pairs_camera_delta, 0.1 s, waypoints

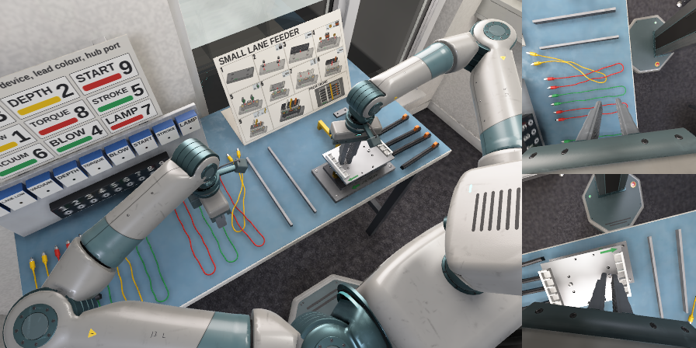R 264 -46 964, 4 52 85, -99 13 -3, 13. L -112 112 802, 4 52 85, 50 73 -47, 32. Base. Camera 1775, -4 -52 -85

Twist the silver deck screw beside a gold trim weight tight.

R: position x=-2 y=+1 z=-1 rotation rx=-0.6 ry=-6.9 rz=-11.4 grip=-11 | L: position x=+0 y=+0 z=+0 grip=+1 | base forward=+1 left=+1 turn_left=+0.0
